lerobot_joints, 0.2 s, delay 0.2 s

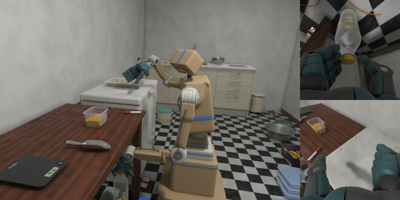R joints 57 69 126 87 -80 107, 567 -178 979, 60 55 -58, 69 -72 3, 156, tips 0 -96 181, 43 93 184, 14 93 184, -14 93 184, -43 93 184. L joints 12 11 87 31 -63 -133, 544 205 331, 39 -33 -86, 65 76 1, 59, tips 0 44 180, 43 -41 183, 14 -41 183, -14 -41 183, -43 -41 183. Torso joints 217. Camera 91 1483 1286, 18 -94 -27, -98 -19 3
{"right_j1.pos": 56.7, "right_j2.pos": 69.1, "right_j3.pos": 125.8, "right_j4.pos": 87.2, "right_j5.pos": -80.1, "right_j6.pos": 107.2, "right_grip.pos": 100, "right_thumb_x.pos": 0.0, "right_thumb_y.pos": -95.8, "right_thumb_z.pos": 180.6, "right_index_x.pos": 42.7, "right_index_y.pos": 92.9, "right_index_z.pos": 183.7, "right_middle_x.pos": 14.2, "right_middle_y.pos": 92.9, "right_middle_z.pos": 183.7, "right_ring_x.pos": -14.2, "right_ring_y.pos": 92.9, "right_ring_z.pos": 183.7, "right_little_x.pos": -42.7, "right_little_y.pos": 92.9, "right_little_z.pos": 183.7, "left_j1.pos": 12.1, "left_j2.pos": 10.8, "left_j3.pos": 87.0, "left_j4.pos": 30.7, "left_j5.pos": -62.8, "left_j6.pos": -133.2, "left_grip.pos": 38, "left_thumb_x.pos": 0.0, "left_thumb_y.pos": 44.1, "left_thumb_z.pos": 180.1, "left_index_x.pos": 42.7, "left_index_y.pos": -40.7, "left_index_z.pos": 183.4, "left_middle_x.pos": 14.2, "left_middle_y.pos": -40.7, "left_middle_z.pos": 183.4, "left_ring_x.pos": -14.2, "left_ring_y.pos": -40.7, "left_ring_z.pos": 183.4, "left_little_x.pos": -42.7, "left_little_y.pos": -40.7, "left_little_z.pos": 183.4, "t1.pos": 216.6}

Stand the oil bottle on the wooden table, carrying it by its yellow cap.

{"right_j1.pos": 56.7, "right_j2.pos": 69.2, "right_j3.pos": 125.8, "right_j4.pos": 87.2, "right_j5.pos": -80.1, "right_j6.pos": 107.2, "right_grip.pos": 100, "right_thumb_x.pos": 0.0, "right_thumb_y.pos": -95.8, "right_thumb_z.pos": 180.6, "right_index_x.pos": 42.7, "right_index_y.pos": 92.8, "right_index_z.pos": 183.7, "right_middle_x.pos": 14.2, "right_middle_y.pos": 92.8, "right_middle_z.pos": 183.7, "right_ring_x.pos": -14.2, "right_ring_y.pos": 92.8, "right_ring_z.pos": 183.7, "right_little_x.pos": -42.7, "right_little_y.pos": 92.8, "right_little_z.pos": 183.7, "left_j1.pos": 11.9, "left_j2.pos": 10.0, "left_j3.pos": 87.7, "left_j4.pos": 29.2, "left_j5.pos": -63.7, "left_j6.pos": -132.4, "left_grip.pos": 46, "left_thumb_x.pos": 0.0, "left_thumb_y.pos": 50.5, "left_thumb_z.pos": 180.1, "left_index_x.pos": 42.7, "left_index_y.pos": -47.4, "left_index_z.pos": 183.3, "left_middle_x.pos": 14.2, "left_middle_y.pos": -47.6, "left_middle_z.pos": 183.3, "left_ring_x.pos": -14.2, "left_ring_y.pos": -47.9, "left_ring_z.pos": 183.4, "left_little_x.pos": -42.7, "left_little_y.pos": -47.4, "left_little_z.pos": 183.3, "t1.pos": 216.7}
